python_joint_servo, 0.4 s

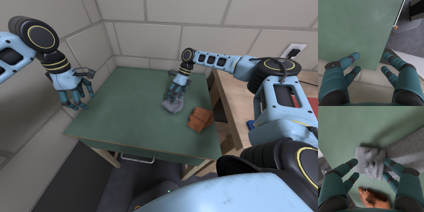R joints 99 57 -109 77 123 -84 80, 496 -294 191, -18 40 -90, 39 -81 -44, 57, tips 19 -36 131, 19 37 131, -19 37 131, -19 -37 131. L joints 98 28 -79 82 95 -106 37, 512 114 322, 0 1 -100, -95 33 0, 49, tips 18 32 131, 19 -32 131, -19 -33 131, -19 33 131. Torso joints 587. Base. Head -24 49. Camera 126 -33 626, 60 -27 -75, -41 -91 0
right.servo_j([1.735, 0.998, -1.894, 1.352, 2.148, -1.470, 1.395])
right.gripper.move(0.057)
right.move_thumb(0.019, -0.036, 0.131)
right.move_index(0.019, 0.037, 0.131)
right.move_middle(-0.019, 0.037, 0.131)
right.move_ring(-0.019, -0.037, 0.131)
left.servo_j([1.716, 0.487, -1.380, 1.437, 1.662, -1.847, 0.643])
left.gripper.move(0.049)
left.move_thumb(0.018, 0.032, 0.131)
left.move_index(0.019, -0.032, 0.131)
left.move_middle(-0.019, -0.033, 0.131)
left.move_ring(-0.019, 0.033, 0.131)
torso.move(0.587)
base.move(0.000, 0.000, 0.000)
head.move(-0.420, 0.852)

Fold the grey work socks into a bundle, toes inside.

right.servo_j([1.808, 0.870, -1.912, 1.123, 2.107, -1.598, 1.186])
right.gripper.move(0.056)
left.servo_j([1.716, 0.487, -1.381, 1.437, 1.662, -1.846, 0.642])
left.move_thumb(0.018, 0.033, 0.131)
left.move_index(0.019, -0.033, 0.131)
left.move_middle(-0.019, -0.033, 0.132)
left.move_ring(-0.019, 0.032, 0.131)
